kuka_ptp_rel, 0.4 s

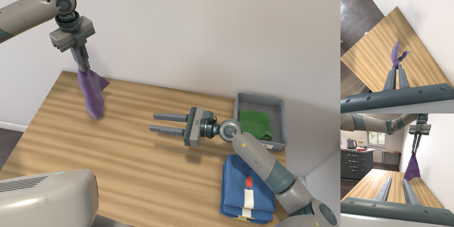R joints 46 43 -55 115 -66 40 -51, 517 10 223, -1 98 -21, 100 1 0, 40. L joints 100 47 -83 96 98 -103 114, 621 304 312, 0 0 -100, 90 -44 0, 9. Torso joints 718. Base. Camera 55 -149 961, 57 13 -81, 26 -97 2

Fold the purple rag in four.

L: PTP_REL {A1 7.44, A2 0.01, A3 -4.08, A4 4.27, A5 6.21, A6 0.57, A7 2.31}
L: GRIP(4.5)
